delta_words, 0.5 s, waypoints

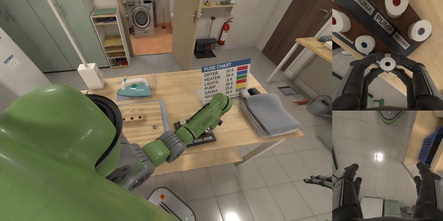R 590 573 23, 0 100 1, -29 -1 96, 126, tips 18 -74 147, 18 74 147, -18 74 147, -18 -74 147. L 253 711 390, 0 100 -1, 60 0 80, 13, tips 19 14 146, 18 -15 146, -18 -13 146, -18 13 145. Base. Head 37 53. Camera 777, 0 80 60, 100 0 0

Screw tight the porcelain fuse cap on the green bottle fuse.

R right 0r500500500 L left 1 away 1 cw 64 close 13t499490496i500513495m500514494r500488496 B500500500 E500500
